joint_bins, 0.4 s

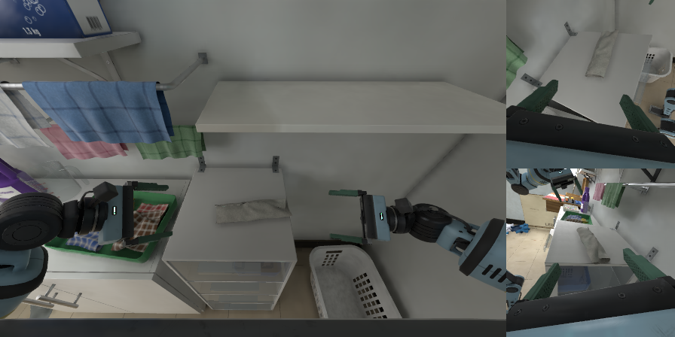R joints 43 73 -50 109 -22 41 -127, 416 -230 977, 25 95 -20, 89 -14 43, 110. L joints 18 49 5 139 75 -71 136, 394 227 1027, 48 -63 -61, -87 -26 -42, 110. Torso joints 473. Base. Head 0 43. Camera 151 0 1399, 73 0 -68, 0 -100 0

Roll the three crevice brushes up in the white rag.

127 130 128 131 129 126 129 255 127 129 130 129 130 127 128 255 128 128 128 128 128 128
